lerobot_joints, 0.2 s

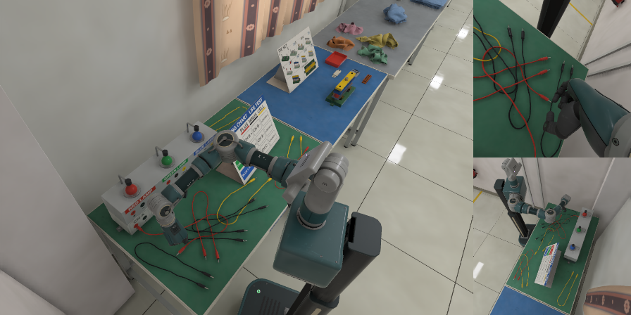R joints 86 16 -103 83 -78 78 85, 507 19 115, 35 -17 -92, -86 32 -39, 11, tips 17 28 107, 17 66 107, 7 44 74, -10 41 66, -21 39 59. Torso joints 748. Base. Camera 135 476 1249, 19 -62 -76, -94 -35 5
{"j1.pos": 85.8, "j2.pos": 16.4, "j3.pos": -103.4, "j4.pos": 82.6, "j5.pos": -78.2, "j6.pos": 77.8, "j7.pos": 84.7, "grip.pos": 12, "thumb_x.pos": 17.2, "thumb_y.pos": 28.5, "thumb_z.pos": 106.5, "index_x.pos": 17.4, "index_y.pos": 65.7, "index_z.pos": 107.5, "middle_x.pos": 6.6, "middle_y.pos": 43.8, "middle_z.pos": 74.4, "ring_x.pos": -9.7, "ring_y.pos": 40.6, "ring_z.pos": 65.9, "little_x.pos": -21.4, "little_y.pos": 39.0, "little_z.pos": 59.1, "t1.pos": 748.5, "forward.pos": 0.0, "left.pos": 0.0, "turn_left.pos": 0.0}

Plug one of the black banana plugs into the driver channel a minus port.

{"j1.pos": 85.1, "j2.pos": 16.9, "j3.pos": -102.9, "j4.pos": 83.8, "j5.pos": -76.6, "j6.pos": 76.5, "j7.pos": 93.9, "grip.pos": 12, "thumb_x.pos": 17.7, "thumb_y.pos": 28.2, "thumb_z.pos": 106.4, "index_x.pos": 17.4, "index_y.pos": 65.5, "index_z.pos": 107.5, "middle_x.pos": 6.6, "middle_y.pos": 43.9, "middle_z.pos": 74.2, "ring_x.pos": -9.9, "ring_y.pos": 40.6, "ring_z.pos": 65.4, "little_x.pos": -21.3, "little_y.pos": 39.7, "little_z.pos": 58.9, "t1.pos": 748.4, "forward.pos": 0.0, "left.pos": -0.1, "turn_left.pos": 0.0}
